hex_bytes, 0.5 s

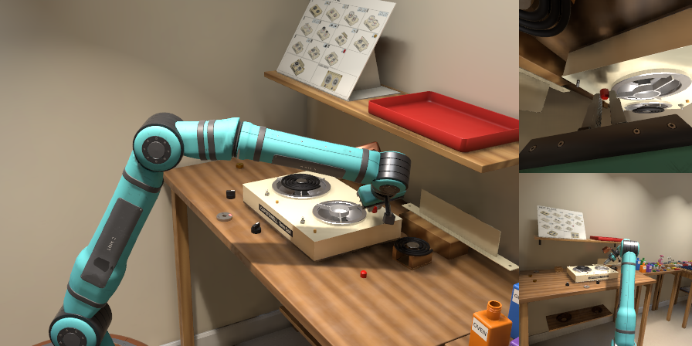R 304 716 1521, -2 72 70, -96 19 -22, 15. Base. Camera 826, 0 38 93, 100 1 0

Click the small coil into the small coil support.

B71C495F171B9618C8FFF800800800
